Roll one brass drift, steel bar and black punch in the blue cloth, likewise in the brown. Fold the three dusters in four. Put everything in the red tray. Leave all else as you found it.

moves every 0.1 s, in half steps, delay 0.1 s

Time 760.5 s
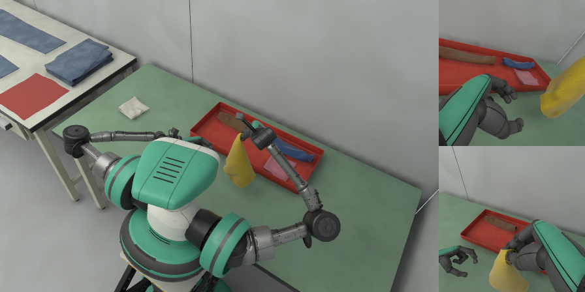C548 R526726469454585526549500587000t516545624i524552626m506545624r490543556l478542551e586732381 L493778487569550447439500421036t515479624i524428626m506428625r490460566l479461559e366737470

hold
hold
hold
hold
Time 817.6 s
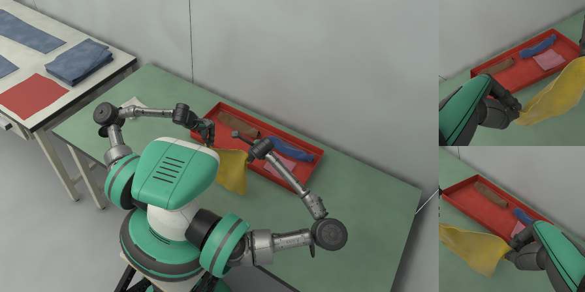C548 R534746457475597503543508590000t516547624i525552626m506547626r490543556l478542551e587724369 L495746479517596479445492417000t514461624i524453625m506455624r490457556l478458551e395726492

hold
hold
hold
hold
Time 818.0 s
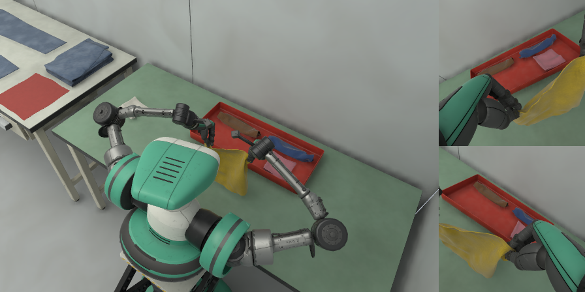C548 R534746457475597503543509590000t516547624i525552626m506547626r490543556l478542551e587724369 L495746479517596479445492417000t514461624i524453625m506455624r490457556l478458551e395726492

hold
hold
hold
hold
hold
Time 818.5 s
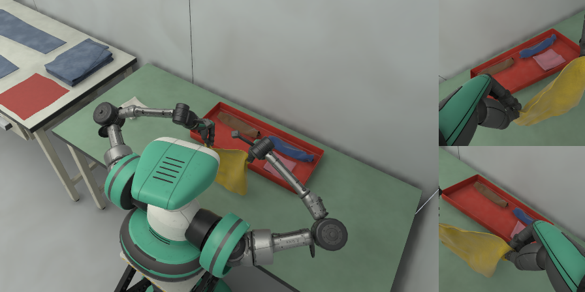C548 R534746457475597503543508590000t516547624i525552626m506547626r490543556l478542551e587724369 L495746479517596479445492417000t514461624i524453625m506455624r490457556l478458551e395726492

hold
hold
hold
hold
hold
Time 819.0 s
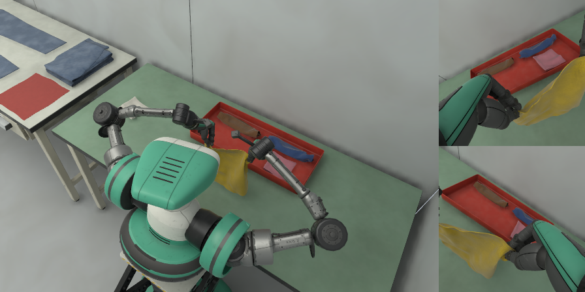C548 R534746457475597503543508590000t516547624i525553626m506547626r490543556l478542551e587724369 L495746479517596479445492417000t514461624i524453625m506455624r490457556l478458551e395726492

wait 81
R497500497 L497502497
R496502494498500499500 L494504492499500502500
R495504490496500499500 L493506489
R493506489497500497500 L494508487499500504500
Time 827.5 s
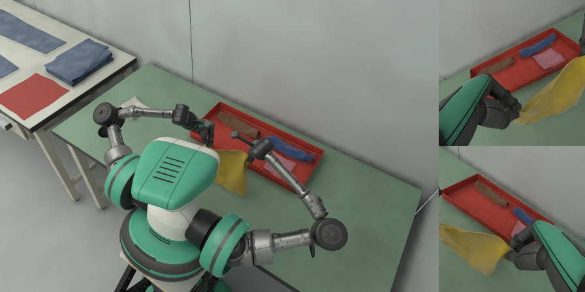C548 R534747457475597502543509590000t516547624i525553626m506547625r490543556l478542551e587724369 L494747479516596479445491417000t514461624i524453625m506455624r490457556l478458551e395726492

R494508487495500496500 L492512487
R494508487493498496500 L491514484496502505500
R492510487493498496500 L492516487496502505500
R491514489493498496500 L493518489498500506500
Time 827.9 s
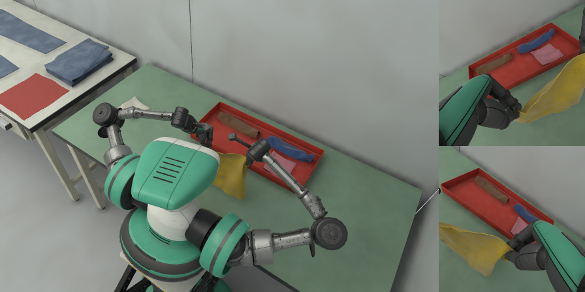C548 R532748454478597498543511590000t516547624i525553626m506547626r490543556l478542551e587723370 L493749476514596477445488417000t514461624i524453625m506455624r490457556l478458551e395726492

R494516492492500493500 L494520494498500506500
R496518494492500493500 L497520497498500506500
R499518497492498493500 L501522504
R500520500492498493500 L504522512501500504500
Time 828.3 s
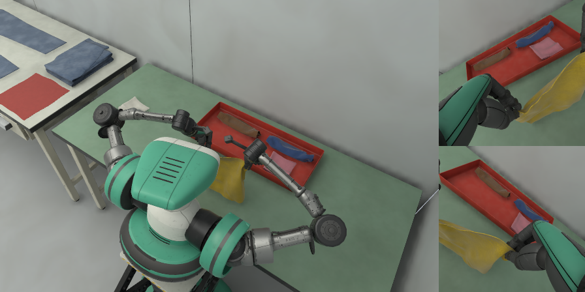C548 R531752452482598493543514589000t516547624i525553627m506547625r490543556l478542551e586723372 L492754475510597476446485418000t514461624i524453625m506455624r490457556l478458551e395727492

R504520508494498492500 L509522518
R506522513495498490500 L512522521503502503500
R511522518495498490500 L512522521
R512522521497500490500 L510518520
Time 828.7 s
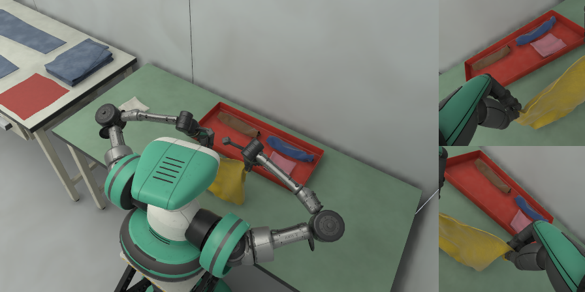C548 R533756454488599488542516589000t516547624i525553627m506547625r490543556l478542551e586723375 L494759478507597477445485418000t514461624i524453625m506455624r490457556l478458551e396729493

R512522521498500493500 L510518520502500501500
R510520520 L512518521
R512518521 L512516521
R513518523501500498500 L512514521503498499500
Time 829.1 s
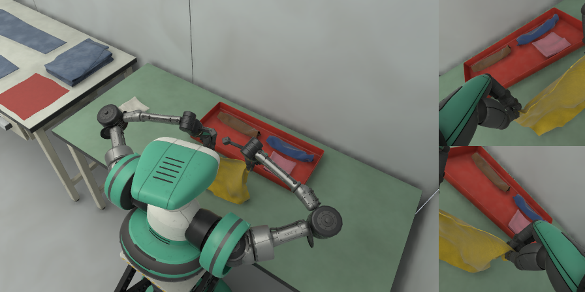C548 R535761458492599487543515589000t516547624i525553627m506547625r490543556l478542551e585724379 L496762483507597478445485418000t514461624i524453625m506455624r490457556l478458551e397731493

R513518523 L512514521
R513516523 L512516521
R511516523503500499500 L512516521501500498500
R511516523 L512518521
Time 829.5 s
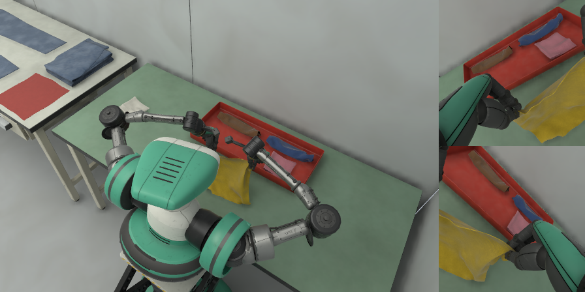C548 R538764463493599487543515589000t516547624i525553627m506547625r490543556l478542551e585726381 L498766487507597479446486417000t514461624i524453625m506455624r490457556l478458551e398732494

R512518521 L510518520
R512520521e500502506 L510518520e504500501
R512520521 L511518518
R512520521 L511518518
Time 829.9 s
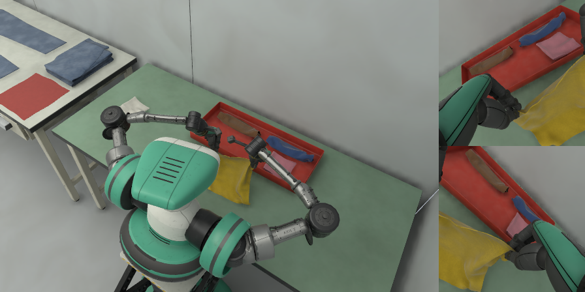C548 R541769467493599488543514589000t516547624i525553627m506547625r490543556l478542551e585728382 L501770491508597479445486417000t514461624i524453625m506455624r490457556l478458551e399733494

R512518521 L511518518
R510522520 L511520518
R510522520 L511520518
R510520520 L511520518
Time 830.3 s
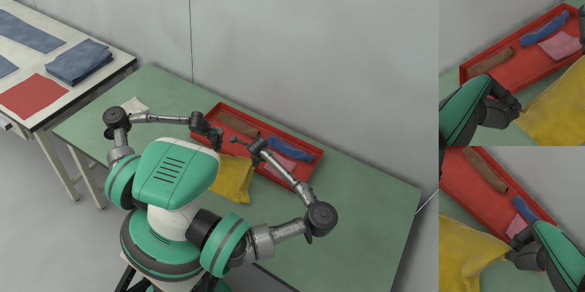C548 R543773472493599488543514589000t516547624i525553627m506547625r490543556l478542551e585729384 L503774495508597479445486417000t514461624i524453625m506455624r490457556l478458551e401735495

R510520520 L510520520
R510520520503500499500 L509520518503500499500
R512522521 L509520518
R511522518503500499500 L509520516503500499500
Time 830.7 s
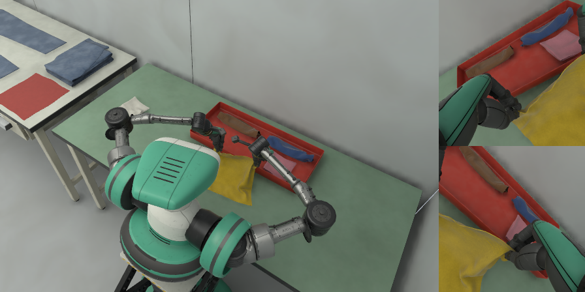C548 R545777476494599489543513589000t516547624i525553627m506547625r490543556l478542551e584731386 L505778499508598480445487417000t514461624i524453625m506455624r490457556l478458551e402736495

R511522518503500499500 L511518516
R509518516 L509518516503500499500
R508516515503500499500 L508516515
R506514513 L506514513
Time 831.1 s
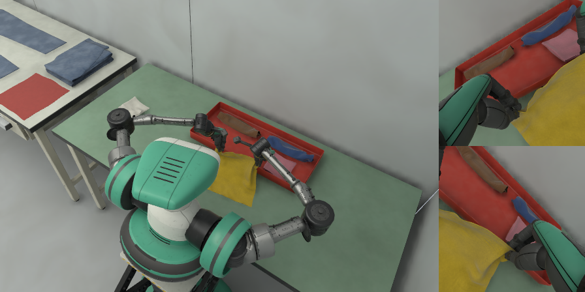C548 R548782479494599490543512590000t516547624i525553627m506547625r490543556l478542551e584734388 L507782502508598481445488417000t514461624i524453625m506455624r490457556l478458551e403738496

R505514510 L505510510501500498500
R506510508 L504510508
R506508508503500499500 L504508508503500499500
R504506506
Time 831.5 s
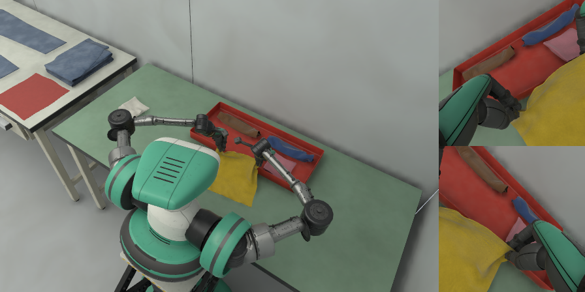C548 R549784482495599490543511590000t516547624i525553627m506547625r490543556l478542551e583735389 L508784505509598481445489417000t514461624i524453625m506455624r490457556l478458551e404739496

L501502503
R500500500
hold
hold
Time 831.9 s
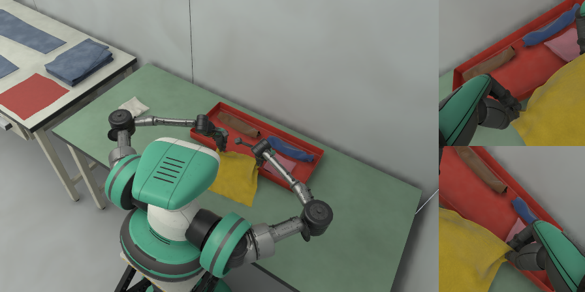C548 R549785482495599491543510590000t516547624i525553627m506547625r490543556l478542551e583736389 L508785505509598482445490417000t514461624i524453625m506455624r490457556l478458551e404740496

hold
hold
R500500500e498492499 L501502498
R500502500e496486499 Le499488497
Re494482498 Le499480496
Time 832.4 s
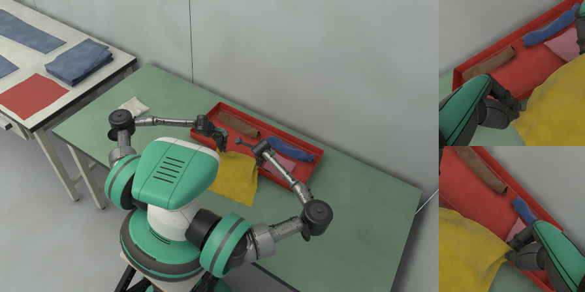C548 R549785482495599491543510590000t516547624i525553627m506547625r490543556l478542551e583735389 L509785505509598482445490417000t514461624i524453625m506455624r490457556l478458551e404739496

Re492480497 Le498478493
Re491476497 Le499474491
Re489472496 Le499470489
Re488472498 Le501468490
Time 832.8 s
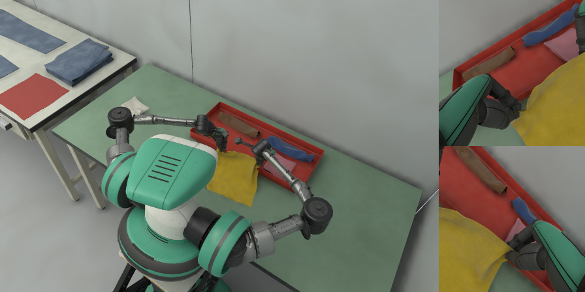C548 R549785482495599491543510590000t516547624i525553627m506547625r490543556l478542551e582731388 L509785505509598482445490417000t514461624i524453625m506455624r490457556l478458551e404735495

Re488470498 Le501468490
R500502500e488474498 L500502500e501470490
R500498500e490476499 L500498500e501474490
Re492480499 Le502480494
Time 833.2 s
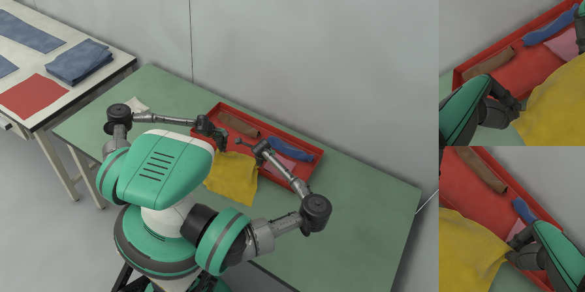C548 R549785482495599491543510590000t516547624i525553627m506547625r490543556l478542551e580725387 L508785505509598482445490417000t514461624i524453625m506455624r490457556l478458551e405728493

Re494488500 Le501486496
hold
hold
hold
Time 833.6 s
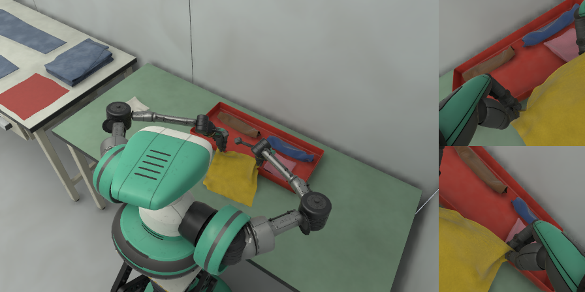C548 R549785482495599491543510590000t516547624i525553627m506547625r490543556l478542551e578722387 L508785505509598482445490417000t514461624i524453625m506455624r490457556l478458551e405725492

hold
hold
hold
R497496495 L497496495501500498500
R496494488503500499500 L495496490
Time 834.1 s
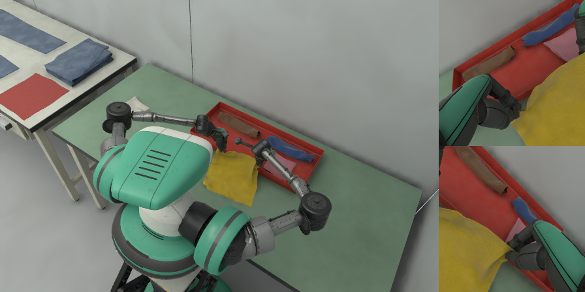C548 R549785482495599491543510590000t516547624i525553627m506547625r490543556l478542551e578722387 L508785505509598482445490417000t514461624i524453625m506455624r490457556l478458551e405725492

R494494481505500497500 L491494482505498497500
R491494476506500496500 L489494475508498496500
R489496469508500496500 L486496468508500494500
R487496464508500494500 L485498463508500494500
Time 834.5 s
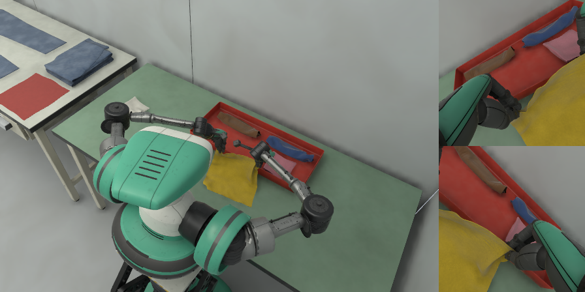C548 R548784479497600494543507590000t516547624i525553627m506547625r490543556l478542551e580722384 L507784502511598485445493416000t514461624i524453625m506455624r490457556l478458551e403725491

R486500461508502494500 L483500463510500495500
R486502461508502494500 L486502461508500494500
R486508461508500496500 L485508463508500496500
R487512464508500496500e507504473 L485510463508500496500
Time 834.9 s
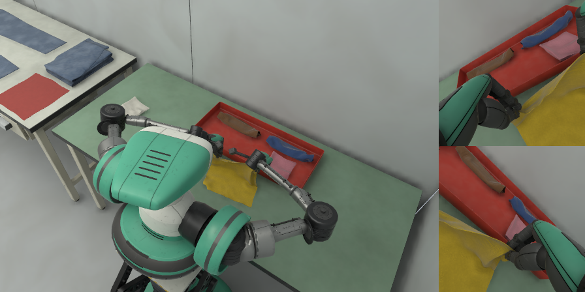C548 R545784472500600500544500590000t516547624i525553627m506546625r490543556l478542551e582723378 L504784495515598491445501416000t514461624i524453625m506455624r490457556l478458551e398727490

R487516464508500496500e506504475 L485514463508500496500
R488516466508500496500 L484516465508500494500
R488520466508500496500 L486518466508500496500
R487520470508500496500 L488520466508500496500e497510497
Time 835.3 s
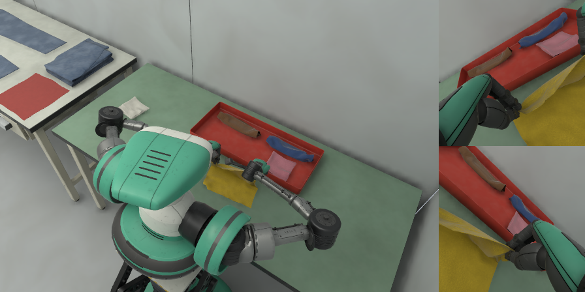C548 R543787465503600506543493590000t516547624i525553627m506546625r490543556l478542551e583724373 L501787488518598496445507417000t514461624i524453625m506455624r490457556l478458551e396729489

R489526471508500496500 L489524469508500496500e499510497
R490528473506500496500 L489528471508500496500
R490530473506500496500 L490530473506500496500
R489530477506500496500 L489530477506500496500
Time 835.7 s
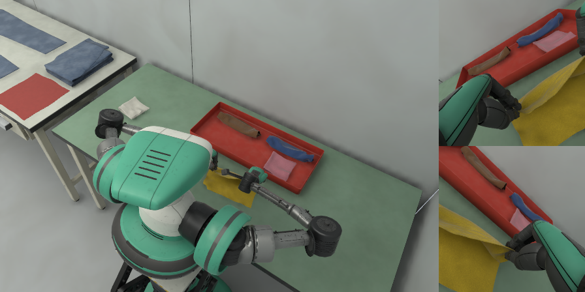C548 R541792459506599511543488589000t516547624i525553627m506546625r490543556l478542551e583727369 L499792482521598502446513417000t514461624i524453625m506455624r490457556l478458551e396732488

R492532480508500496500 L490532480506500496500
R493534483506500496500 L492532480505500497500
R493534483505500497500 L494534481505500497500
R492534485505500497500 L493534483505500497500
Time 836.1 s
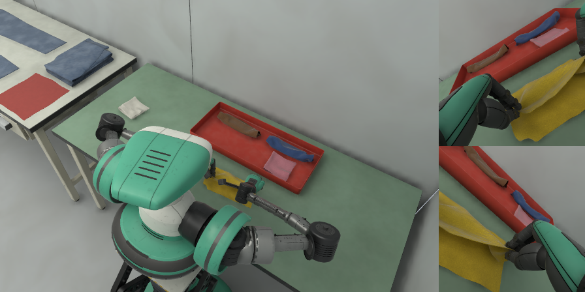C548 R539799455509598515543482589000t516547624i525553627m506546625r490543556l478542551e583732366 L497799477523597505446517418000t514461624i524453625m506455624r490457556l478458551e395736487

R494532487505500497500 L494532487505500497500
R497528490e497512501 L494528492505500497500
R498522493503500499500e499506504 L496522494e505510497
R499514497503500499500 L497516495503500499500e506504500
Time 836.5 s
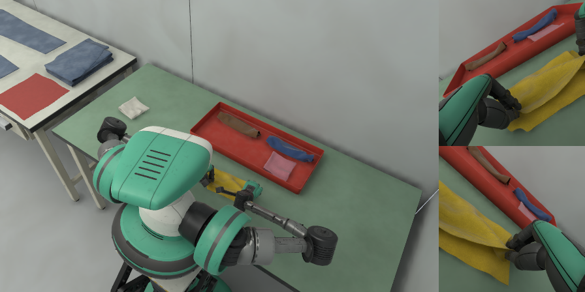C548 R538805452510598518542479588000t516547624i525553627m506546625r490543556l478542551e582736366 L496805475525596509446521418000t514461624i524453625m506455624r490457556l478458551e396741486

R498508499
hold
hold
L500502500
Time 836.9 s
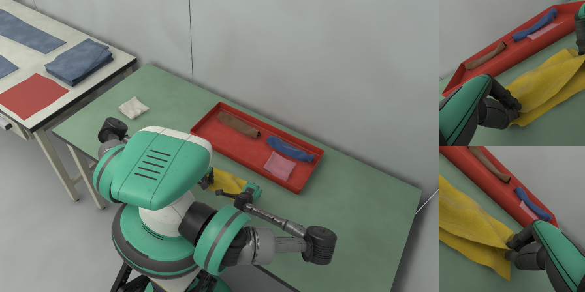C548 R538807452511598519542478588000t516547624i525553627m506546625r490543556l478542551e582736366 L496807474526596510446523419000t514461624i524453625m506455624r490457556l478458551e397741486

hold
hold
hold
hold
hold
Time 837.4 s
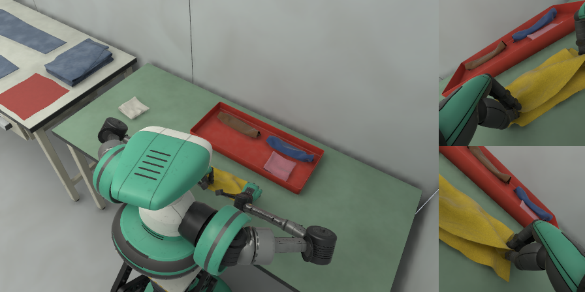C548 R538807452511598519542478588000t516547624i525553627m506546625r490543556l478542551e582736366 L496807474526596510446523419000t514461624i524453625m506455624r490457556l478458551e397741486

hold
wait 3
R497500495 L498502499
R495500490
R494500485 L497502497
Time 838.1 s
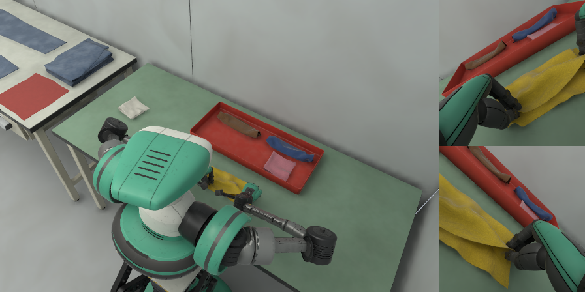C548 R537807451511598519542478588000t516547624i525553627m506546625r490543556l478542551e582736366 L496807474526596510446523419000t514461624i524453625m506455624r490457556l478458551e397741486

R492498485 L497502497
R493498483 L497502495
R495500484 L497502495
R494500485 L497502497
